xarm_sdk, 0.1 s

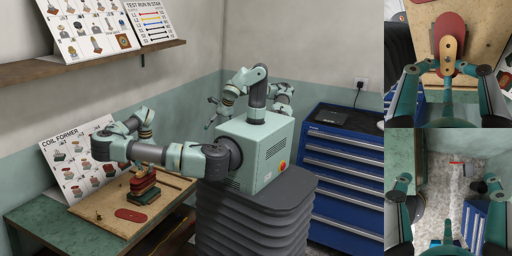R 430 -356 205, 39 -14 -91, -28 -96 2, 142, tips 0 -82 147, 71 41 147, -71 41 147. L 453 140 143, -1 2 -100, 76 65 0, 30, tips 0 22 147, 21 -12 146, -19 -11 146. Camera -520 998 878, 59 -71 -39, -76 -65 1
right.set_servo_cartesian([430.3, -356.3, 205.3, 178.5, -24.4, -15.7])
right.set_gripper_position(850)
right.move_thumb(0.0, -81.9, 146.6)
right.move_index(70.8, 40.8, 146.7)
right.move_middle(-70.8, 40.8, 146.7)
left.set_servo_cartesian([453.2, 140.2, 143.1, 180.0, -1.2, 130.5])
left.set_gripper_position(177)
left.move_thumb(0.0, 22.4, 146.8)
left.move_index(21.0, -12.2, 146.3)
left.move_middle(-18.7, -11.1, 145.9)

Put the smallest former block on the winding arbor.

right.set_servo_cartesian([430.2, -356.2, 205.4, 178.5, -24.4, -15.7])
right.move_thumb(0.0, -81.8, 146.7)
right.move_index(70.7, 40.8, 146.8)
right.move_middle(-70.7, 40.8, 146.8)
left.set_servo_cartesian([453.0, 140.7, 134.8, 180.0, -1.2, 130.5])
left.set_gripper_position(86)
left.move_thumb(0.0, 16.2, 144.6)
left.move_index(15.2, -5.9, 143.3)
left.move_middle(-17.7, -10.0, 145.5)
